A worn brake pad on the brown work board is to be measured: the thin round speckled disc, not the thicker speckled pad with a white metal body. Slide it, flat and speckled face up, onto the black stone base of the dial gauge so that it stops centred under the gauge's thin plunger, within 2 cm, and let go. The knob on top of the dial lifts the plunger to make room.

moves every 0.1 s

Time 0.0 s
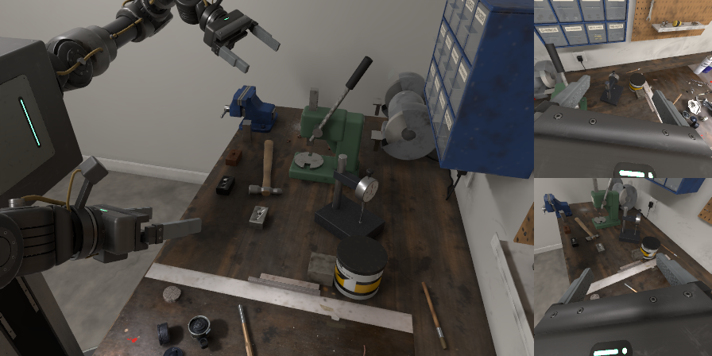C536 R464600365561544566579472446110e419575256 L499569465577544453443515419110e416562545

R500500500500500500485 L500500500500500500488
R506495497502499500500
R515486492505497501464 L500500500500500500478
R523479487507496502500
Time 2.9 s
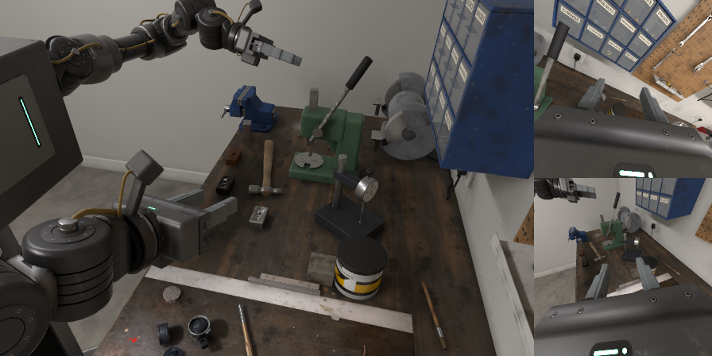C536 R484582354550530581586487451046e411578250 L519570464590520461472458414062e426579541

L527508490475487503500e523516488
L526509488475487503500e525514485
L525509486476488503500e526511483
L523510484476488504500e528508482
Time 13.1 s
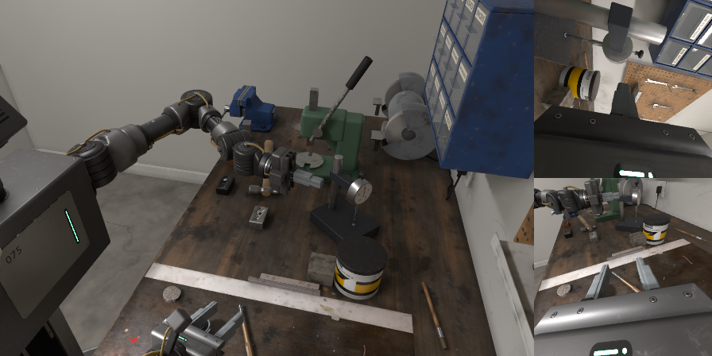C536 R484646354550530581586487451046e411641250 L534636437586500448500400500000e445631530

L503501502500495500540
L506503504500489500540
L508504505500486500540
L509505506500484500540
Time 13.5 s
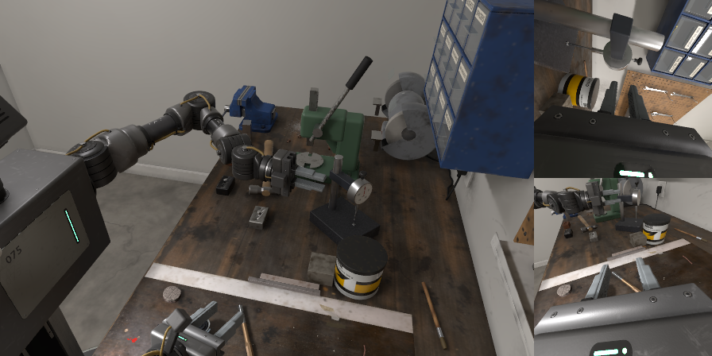C536 R484646354550530581586487451046e411641250 L537637438591500459500400500027e448631528

L510506508500483500530
L509505508500482500500
L509505508500482500500
L509505507500482500500e522503477
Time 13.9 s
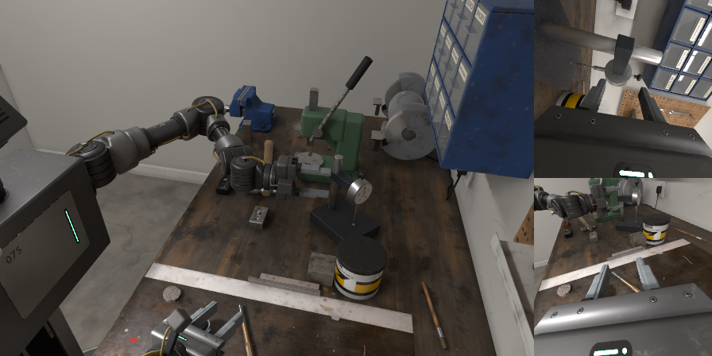C536 R484646354550530581586487451046e411641250 L541639441599500484500400500057e455633521

L509505507500482500500e525496472
L509505507500483500500e528485465
L518504507501486500500e522498472
L529502507501490500496e512518484
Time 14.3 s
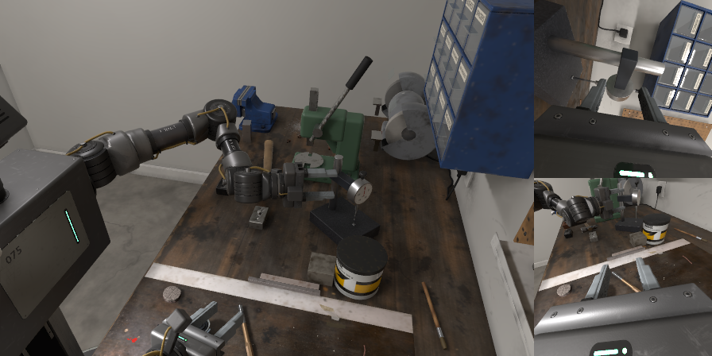C536 R484646354550530581586487451046e411641250 L546641444600500507500400500057e465632509

L532501507500494500500e505530492
L527500506e501526495
L516499503
hold
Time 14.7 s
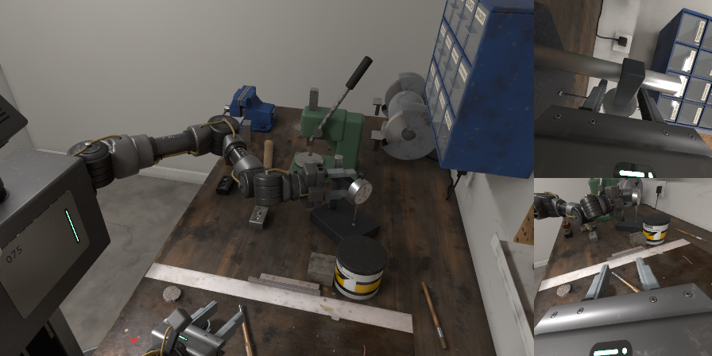C536 R484646354550530581586487451046e411641250 L557642447599501513501400500053e467642507

hold
L500500500500501500460
L501500500500500500460
L500500500500500500460
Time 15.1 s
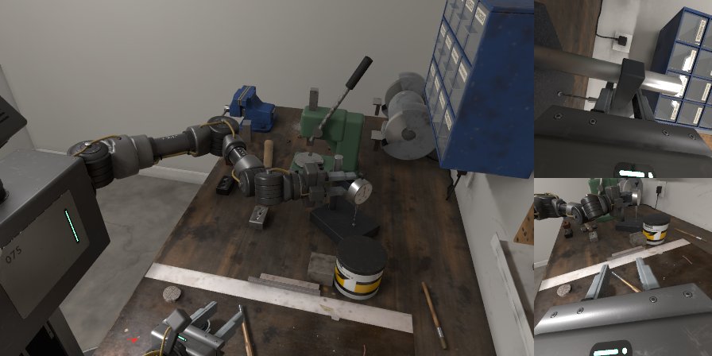C536 R484646354550530581586487451046e411641250 L557642447599500512500400500025e466643507

hold
hold
hold
hold
L500494499
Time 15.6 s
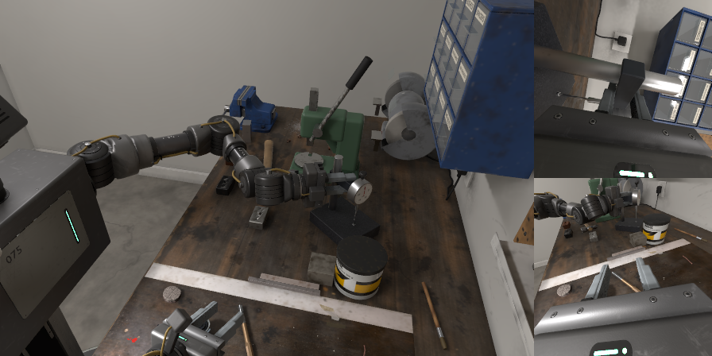C536 R484646354550530581586487451046e411641250 L557642447599500512500400500025e466642507

L499489499
L498482498500501500500
L495476497500503499500
L491474496499506498500
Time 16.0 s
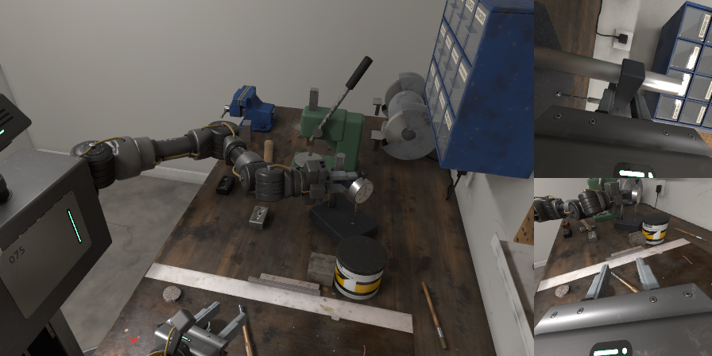C536 R485646354550530581587487451046e411641250 L557640446600503509503400498025e465646508

L489476496498508496500
L487478495498509497500
L487482494499510497500
L485486493499512497500
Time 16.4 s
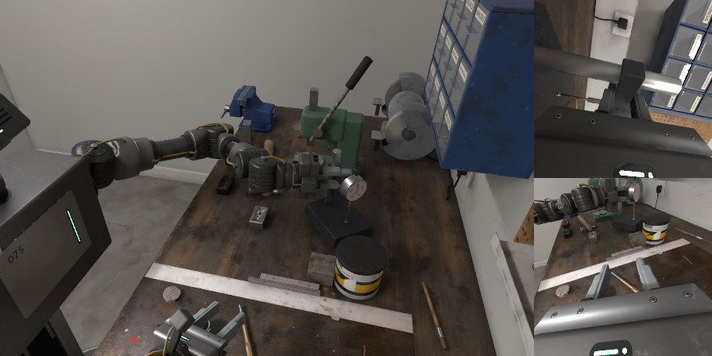C536 R484646354550530581587487452046e411641250 L553637443600502494502400499025e461649513

L484487493499513497500
L481487493499514498500
L480487492499514497500e485493518
L480488492499514497500e485492517
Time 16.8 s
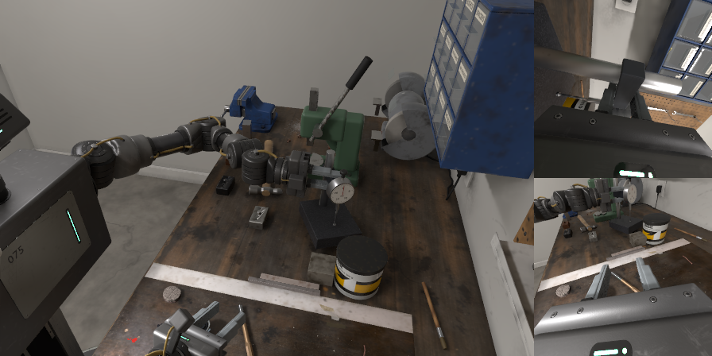C536 R484646354550530581587487452046e411641250 L546636440596502473502400499025e455647520

L480488492499514497500e485493516
L481488493499513498500e486495514
L482488494499511498500e488495512
L484488495499510497500e489497510
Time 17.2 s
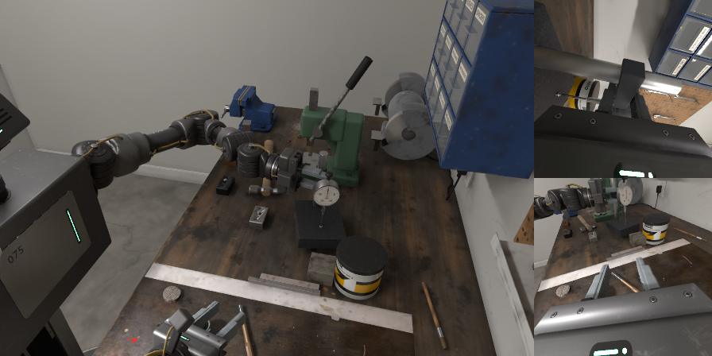C536 R484646354550530581587487452046e411641250 L539636437589503455502400499025e449645526

L485490495499509497500e490498509
L487495496498508498500e491501507
L489501496498506498500e492502507
L492504498499504498500
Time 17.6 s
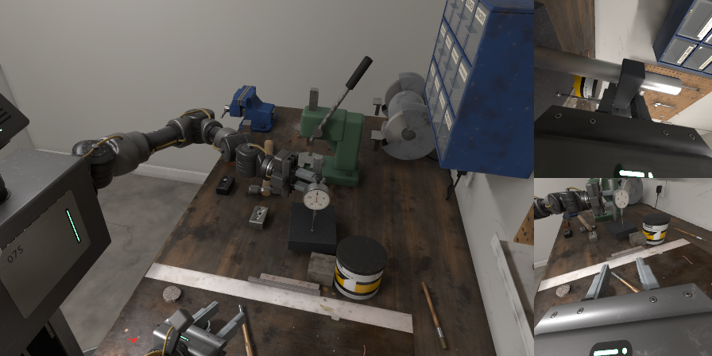C536 R484646354550530581587487451046e411641250 L535639435584501445501400499025e445645529

L495504499
L497502500
L497504499498500499529
L497501499
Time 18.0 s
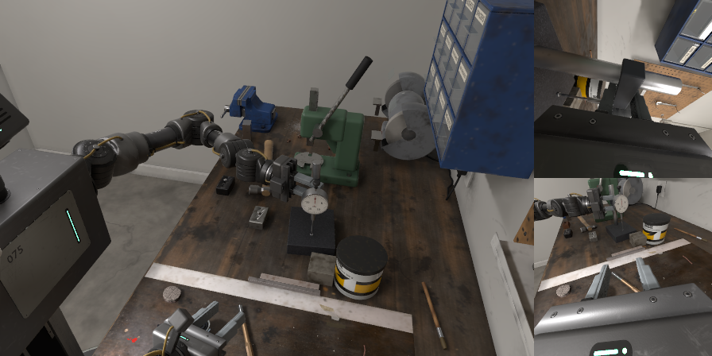C536 R484646354550530581586487452046e411641250 L534642436583499445499400500026e444647530

hold
hold
hold
hold
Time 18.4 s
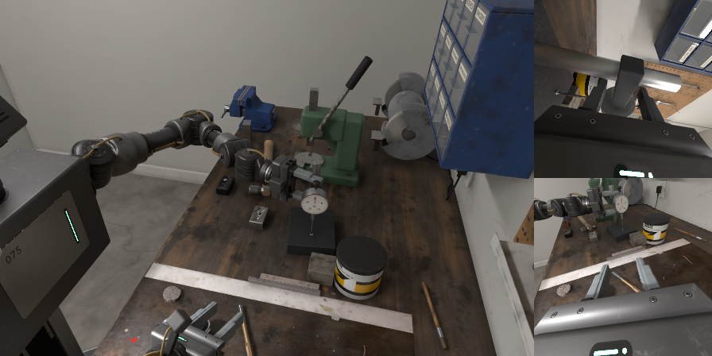C536 R484646354550530581586487451046e411641250 L534642435583500444500400500054e444647530

hold
hold
hold
hold
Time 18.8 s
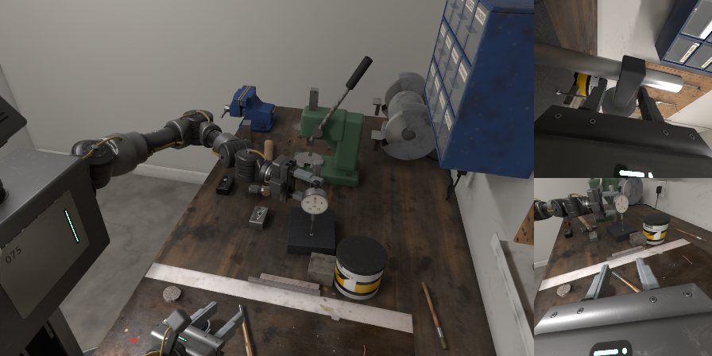C536 R484646354550530581586487451046e411641250 L534642435583500444500400500054e444647530

L485498510500500500503
L471495518501501499505
L464493516502506496500
L465494506502512492500
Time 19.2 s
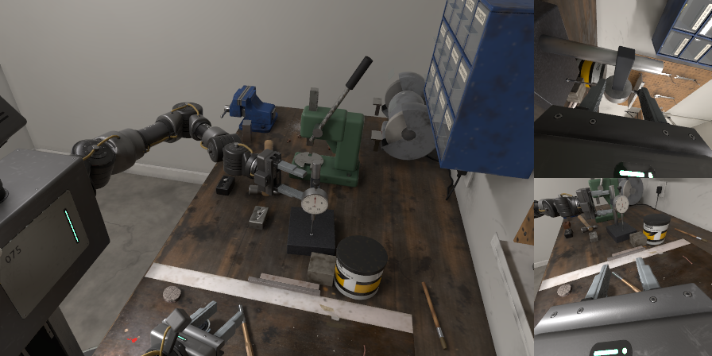C536 R483646354550530581586487452046e411641250 L522640441580498440496400499059e435644536

L473497494504517488500
L481499486505521486500
L484499483506522485500
L484498483507522484503
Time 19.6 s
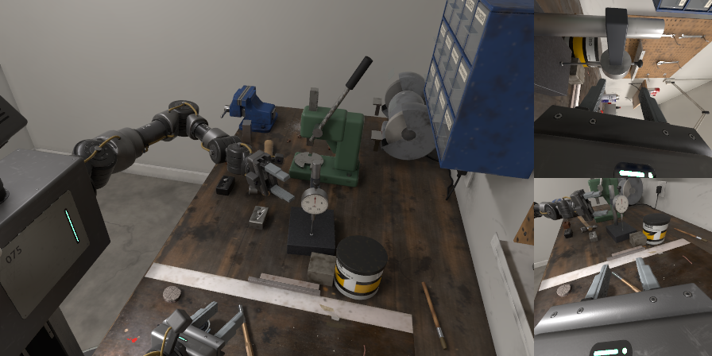C536 R484646354550530581586487451046e411641250 L514639435557489419475403495059e431643539

L484498484508521483500
L484499484509521483500
L483501484509520484500
L481502484510520484500
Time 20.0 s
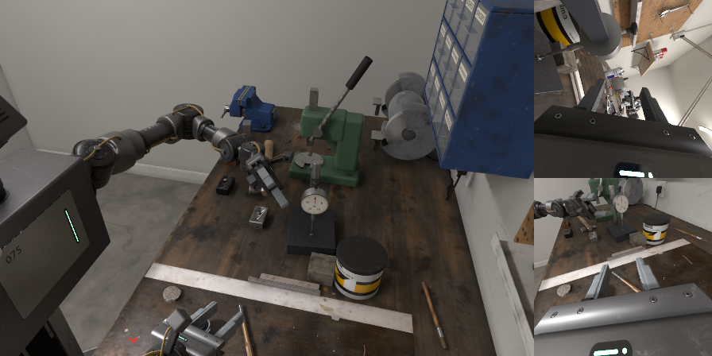C536 R484646354550530581586487451046e411641250 L507640428528490404450414494062e435645536

L479504483510520483500
L477505482510519482500
L475509480510519482500e518493489
L473511479510518482500
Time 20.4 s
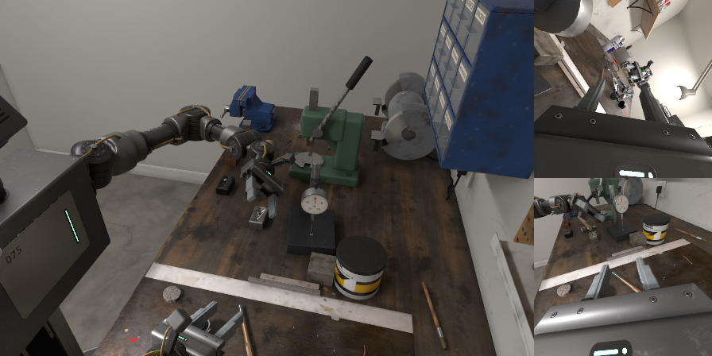C536 R484646354550530581586487451046e411641250 L497643421499501400428431500062e442644532

L469513478510518481500
L466516477510517481500
L463519475510517480500
L461521474509516480500
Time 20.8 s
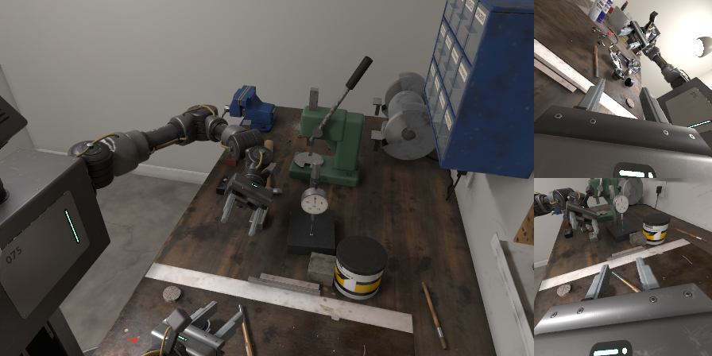C536 R484646354550530581586487451046e411641250 L482650410477519405412453512062e449641526

L458524472509516479500
L457525471509515479500
L456526470508514479500
L456527471507513480500
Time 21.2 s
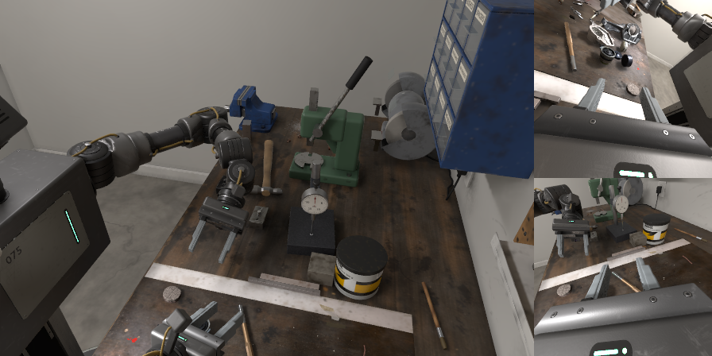C536 R484646354550530581586487451046e411641250 L463661398466539414406479527062e458639518

L459525473507512481500
L464522476506510483500
L471517481504507487500
L477514486503505491500e513495480
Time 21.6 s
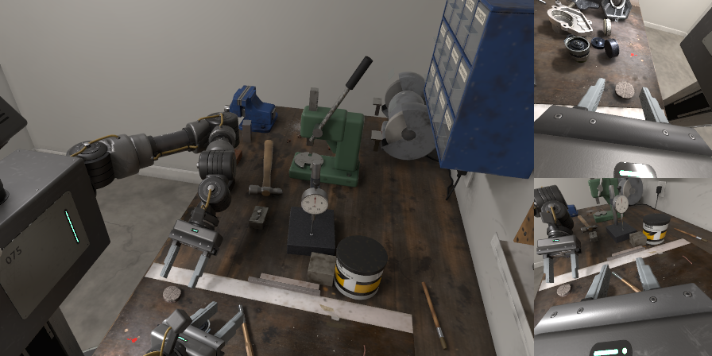C536 R484646354550530581586487451046e411641250 L449670388466553422408498539062e467638507

L488508493502503495500e508494488
L496502498e504498495
hold
hold
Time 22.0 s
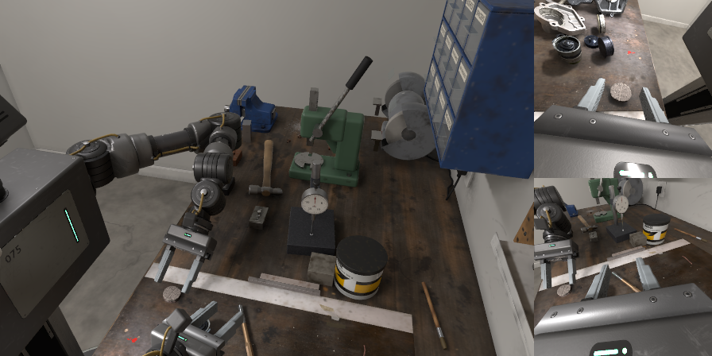C536 R484646354550530581586487452046e411641250 L447671387466555423409500541062e469637504

L500505499
L499509497500500500497
L498510496
L499508497
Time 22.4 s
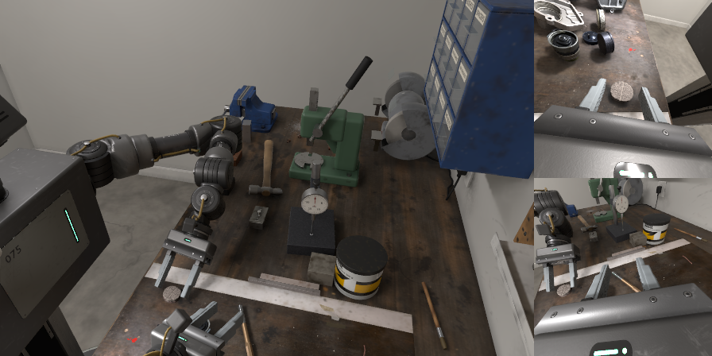C536 R484646354550530581586487451046e411641250 L447675386466555424409500541059e469639503

L499505498
hold
hold
L500499500500500500460
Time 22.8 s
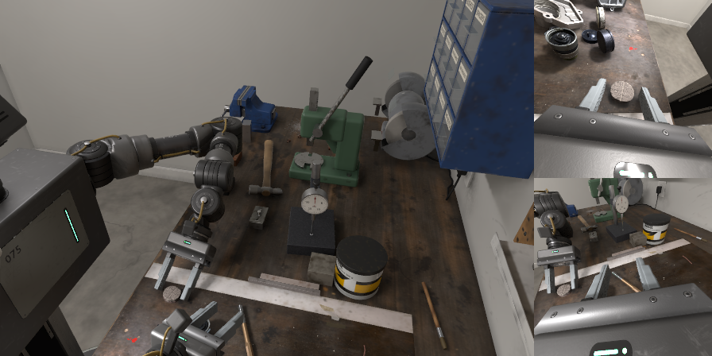C536 R484646354550530581586487451046e411641250 L447676386466555423409500541052e470640502

L500499500500500500460
L500500500500500500460
L500500500500500500490
R501499502 L500497501500500500490
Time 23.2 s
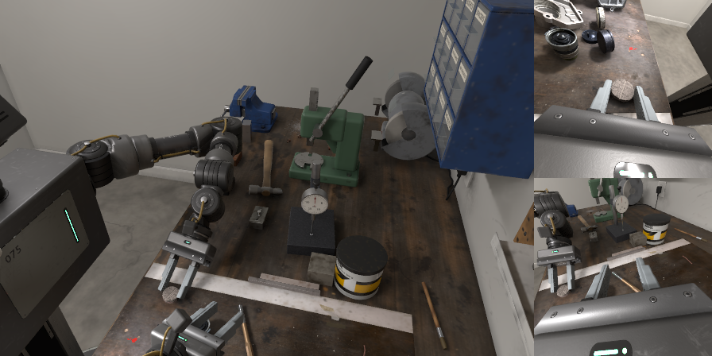C536 R484646354550530581586487451046e411641250 L447676386466555424409500541039e470640502

R508496514501501500500 L501484502500500500490
R516493528501502501500 L504470505500499500500
R523490539501503502500 L511468510500494500500
R527488544502503502500 L520475515500489500500
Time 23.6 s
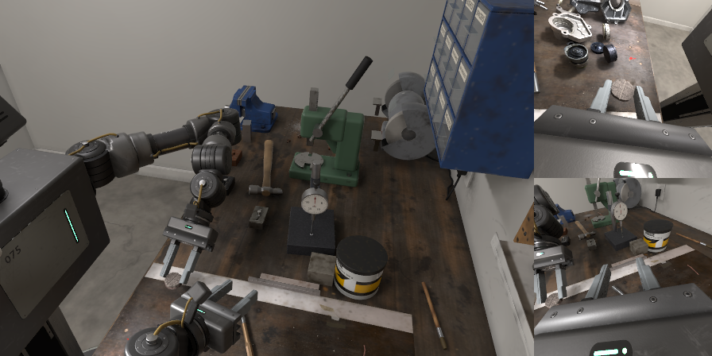C536 R491643366552529580585489449046e421640258 L450665389471555422406500535039e468634505

R528488546502503501500 L525487517499485500500
R528487546502504501500 L528496517499482500500
R528487546502504502500 L530500517500481500500
R528487546502504502500 L530501518500481500500
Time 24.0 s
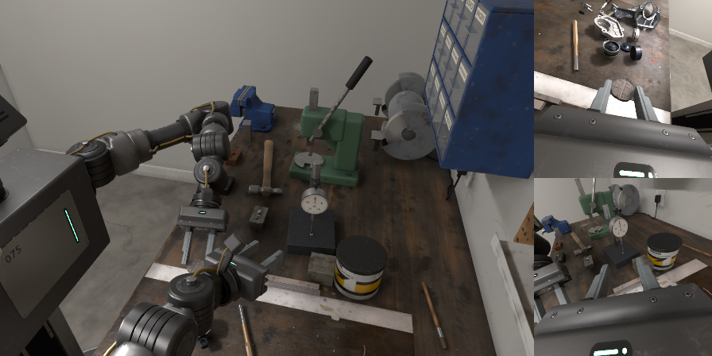C536 R503637386555528579583493445046e436636276 L462663396492554417400500510039e461633515

R528488546502504501500 L530501518500481500500e484497519
R527488546502503501500 L530500518500481500500
R527487546502503501500 L530500518501481500500
R528487545502504501500 L530500519501481500500
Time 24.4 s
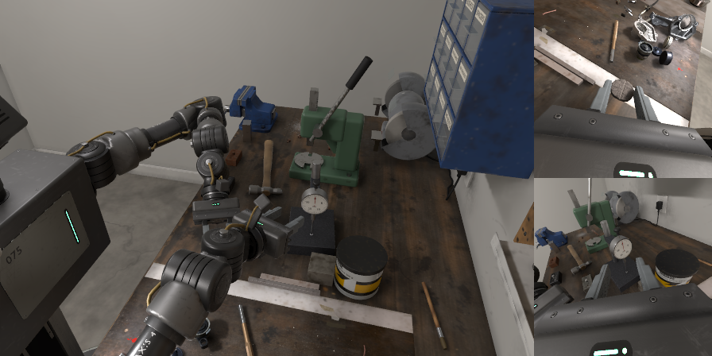C536 R515632406558527577581496441046e447632297 L475663404515555418402499482039e455632522

R526488542502504501500 L529500519500481499500
R524489538502503502500 L530500520500481499500
R519491531502503501500 L529500519500481500500
R514494523 L529500519500481500500
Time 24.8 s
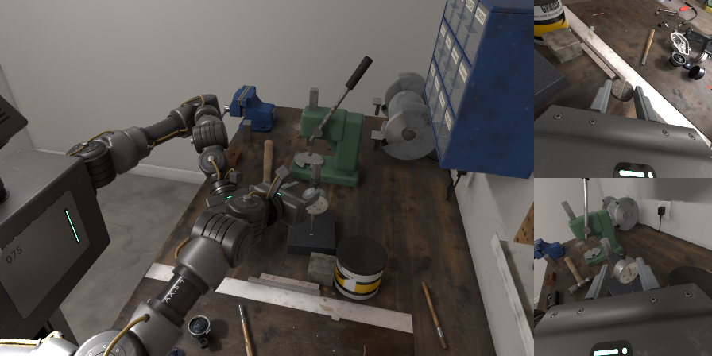C536 R524628422560527575578499438046e451627316 L488663412537555425410500455039e451632525

R508496511501501500500 L529500519500481500500
R503498503 L529500520500481499500
L529500520500481499500
L529500521501481500500
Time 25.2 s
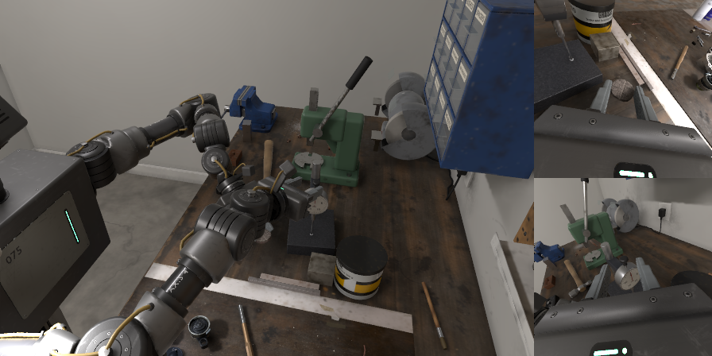C536 R525627423561526575578500437046e451626320 L500663421557554438426500433039e451631526

L529500521501481500500e506491494
L528501521500481500500
L526500519500482500500
L522500517500484500500
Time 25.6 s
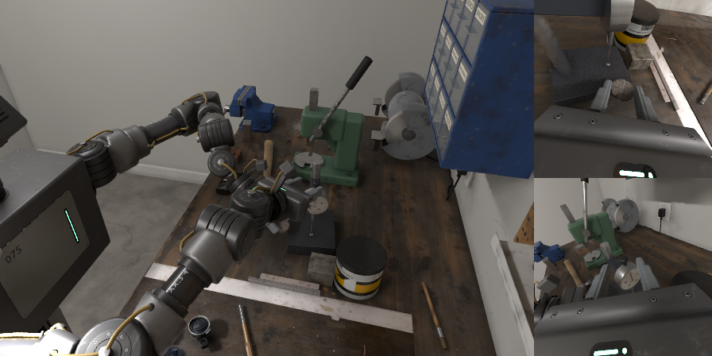C536 R526628423561526575578500437046e451626320 L512663430571554455447500416039e453628523

L519500514500487500500
L514501511501490500500
L507500506
L502499502
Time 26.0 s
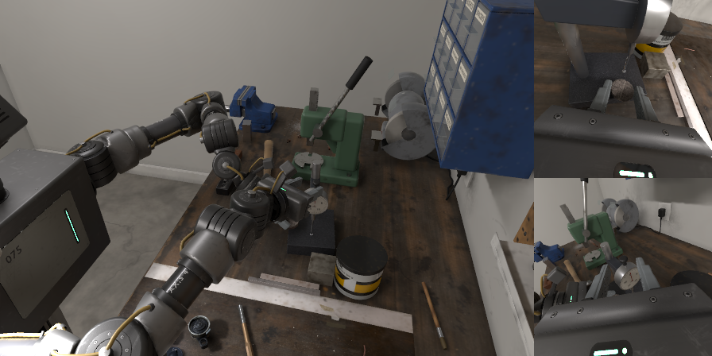C536 R526628423561526575578500437046e451626320 L517664434576555464457500410039e456627520

hold
hold
R506502507500501500497 L505501497
R512504514500501500496 L510503495
R513505517500500500500 L512505494
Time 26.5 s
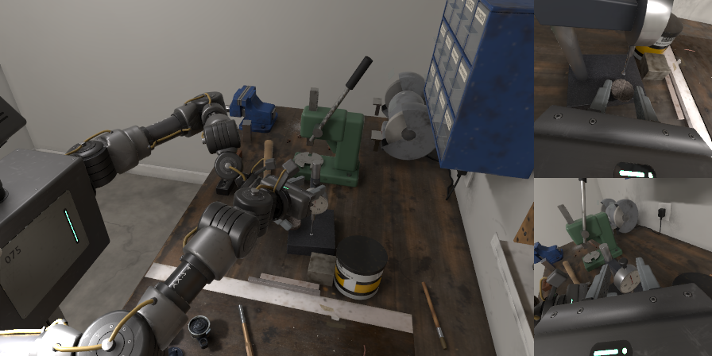C536 R528628426561526575577500437042e452626324 L519664432576555464457500410039e457628519

R511504513 L511505495
R506502507 L507502496
hold
hold
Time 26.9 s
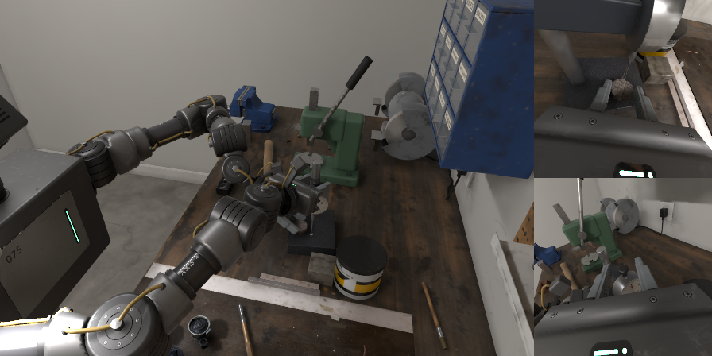C536 R531629430561526575578500437042e452626330 L522665431575555464457500410039e459629518

R499500500500500500469
hold
R500500500
hold
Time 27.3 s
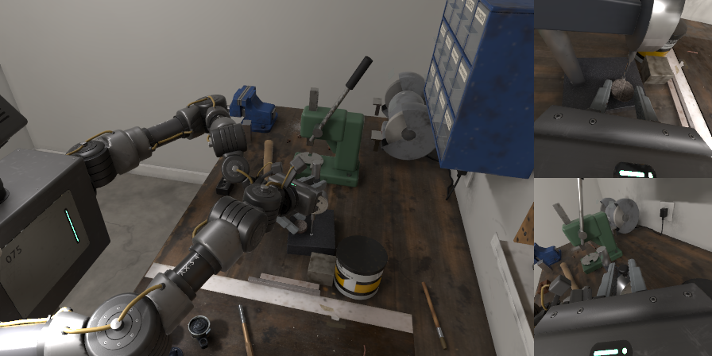C536 R531630430561526575577500437017e452626329 L522665431575555464457500410039e459629518

hold
hold
L500500499
R499495500 L502502498
R499491500 L504505498
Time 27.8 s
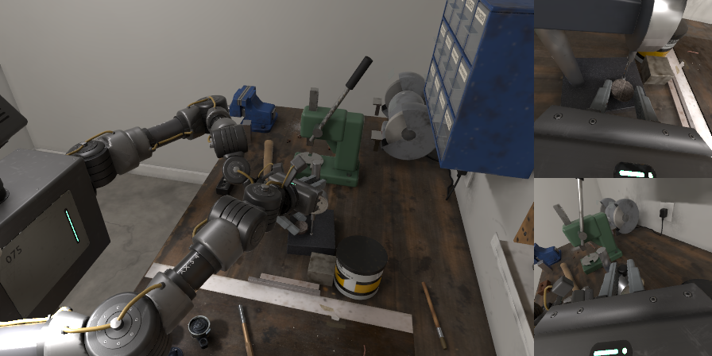C536 R531628430561526575578500437016e452625330 L523666431575555464457500410039e459629517

R499489500 L504506498
R499490500 L502504498
R499493500 L501501499
hold
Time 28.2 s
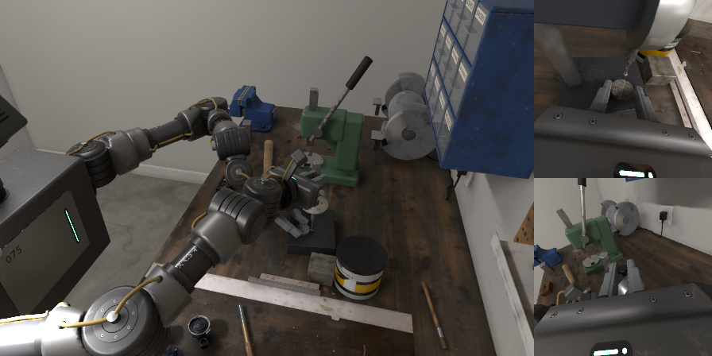C536 R531625430561527575578500437016e451622330 L524668430575555464457500410039e459630517

L500501500
hold
hold
L503501498
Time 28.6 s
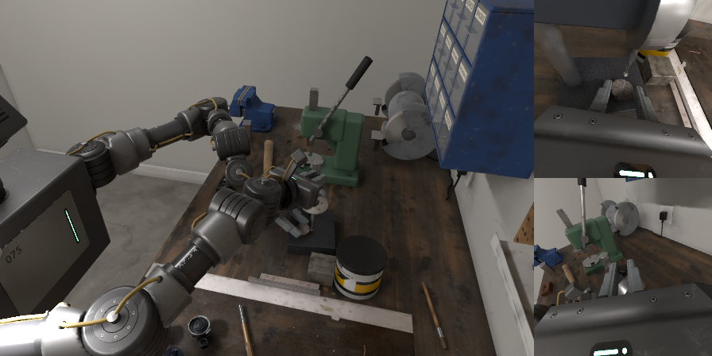C536 R531625430561527575578500437016e451622330 L524668430576554464457500410039e459631517

L507500496
L509500495
L510500495
L509500496
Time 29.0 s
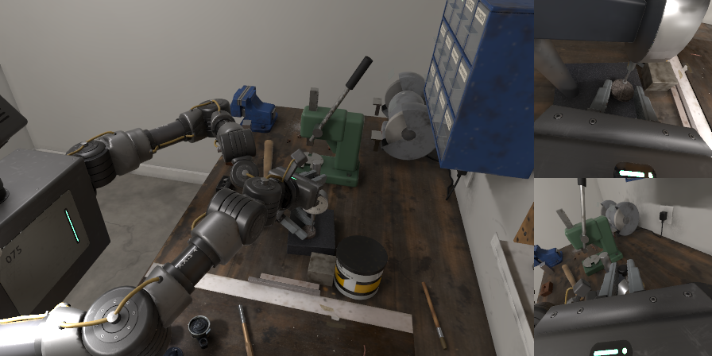C536 R531625430561527575577500437016e451623330 L528668428575555464457500410039e461631515

L507500496
R499501500 L505500497
R499503500
R499504500
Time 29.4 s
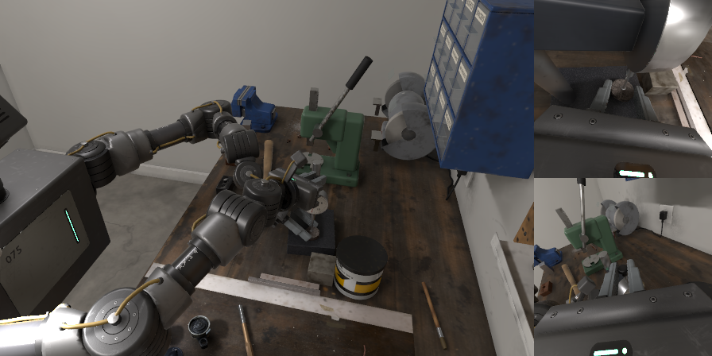C536 R531626430561526575577500437016e451623330 L530668427575555464457500410039e462631513

R499503500500500500516 L500501500500499500517
hold
hold
hold
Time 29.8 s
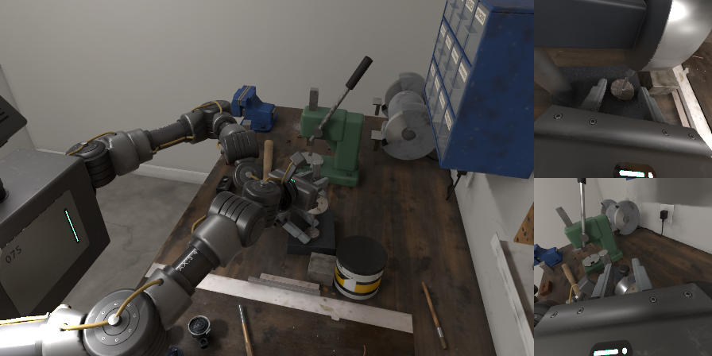C536 R531627430561526575578500437032e451624330 L530668427576555464457500410056e462631513

hold
hold
R499499497500500500505 L498498501
R492497490 L489497505
R484495480500500500504 L479495510499500500500e490493513
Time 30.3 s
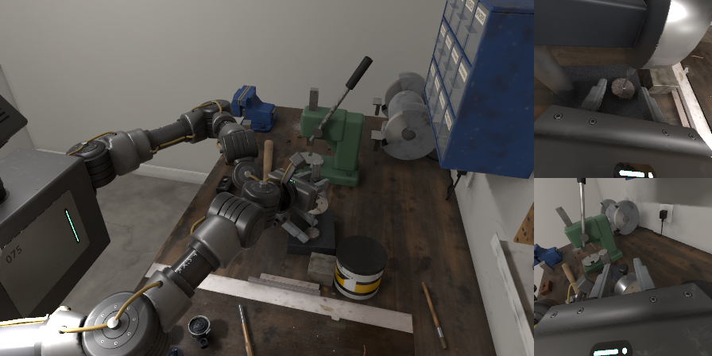C536 R530627428561527575577500437037e451624327 L528668428576555464457500410056e462631514

R477496469 L470490514496499501500
R473499461500500500503 L467486516492498502500
R472505457 L478482512484497503500
R472511455 L493481508476495505503
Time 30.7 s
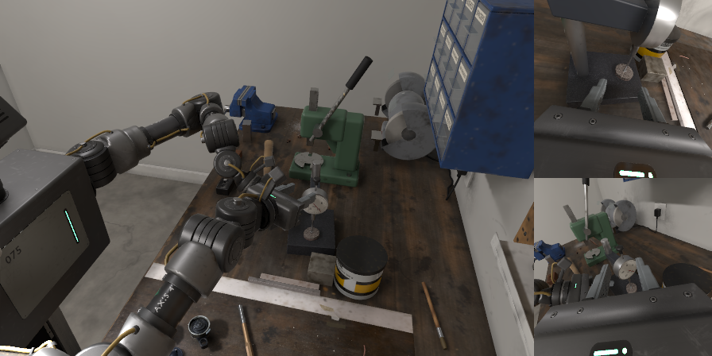C536 R519626413561526574577500436044e450627308 L517662434576551460460487409056e453629524

R473513455 L502481506473494506500
R473513455500499500505 L503481506472494506500
R475511458 L502482505472494505500
R477510462 L502483505472494505500
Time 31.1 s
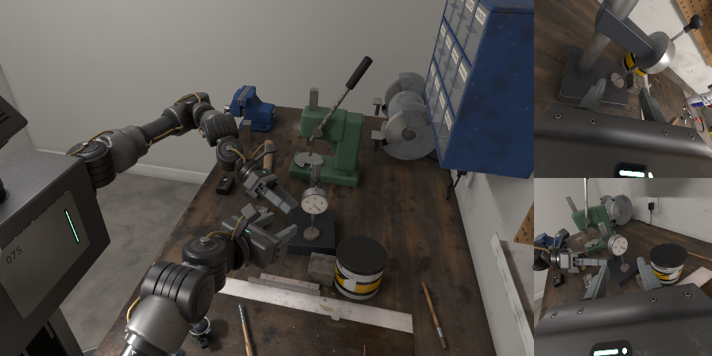C536 R508632394561526575577500437049e443633288 L518654436576539448471449419059e443633532

R481508469e483506467 L503485506472495505500
R486507477e486503475 L504487507473495505500
R492504488 L504489507473495505500
L504489507472495506500
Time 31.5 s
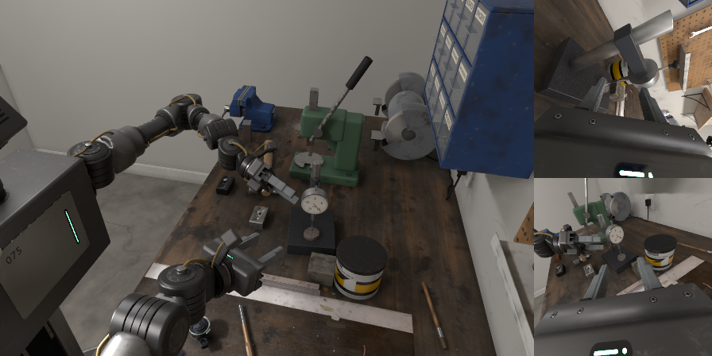C536 R502634384561526575578500437049e437635277 L519649439578523441482419444059e435637537

L504490506472495506500
L505490506473495506500
L505491506475495506500e497501502
L504491505478495506500e499501500
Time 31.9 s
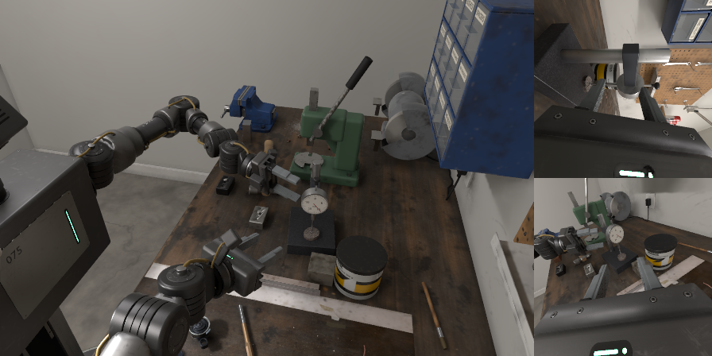C536 R502634384561526575578500437049e437635277 L521645442581507441493402480059e432638538

L503492504482496505500
L502495503487497504500
L501497502493498502500
hold
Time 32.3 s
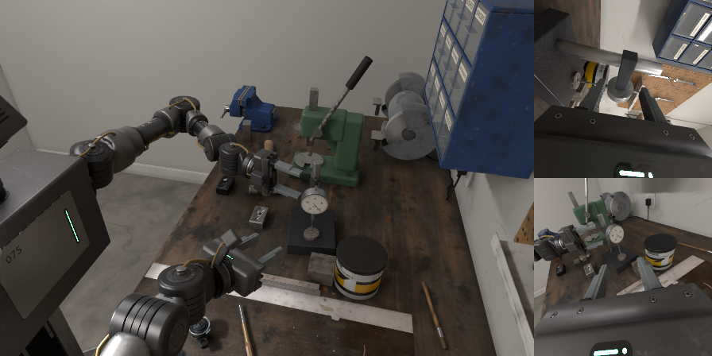C536 R502634384561526575578500437049e437635277 L522642443583500444500400500059e432639538

L500499500
L500499500500500500500
hold
L501500499
L508500494
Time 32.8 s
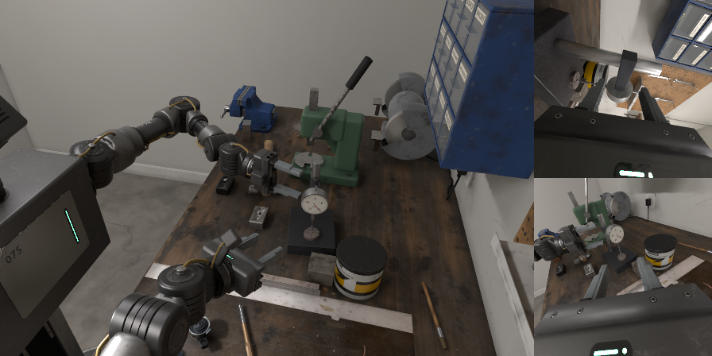C536 R502634384561526575578500437049e437635277 L522642443583500445500400500059e433639538

L515500489500500500496
L520500486
L522500486500500500497
L519500487
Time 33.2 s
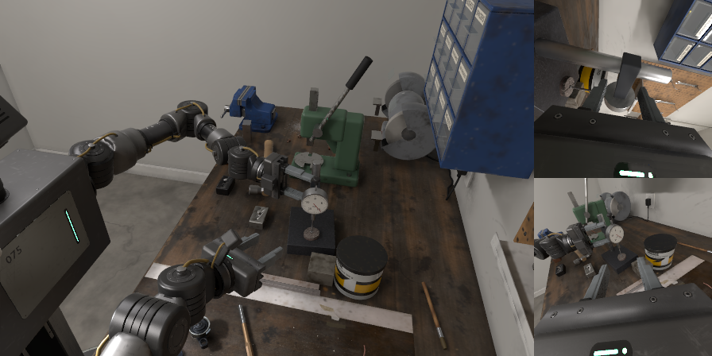C536 R502634384561526575578500437049e437635277 L530642438583500444500400500054e440641533

L515500490
L508500494
hold
hold
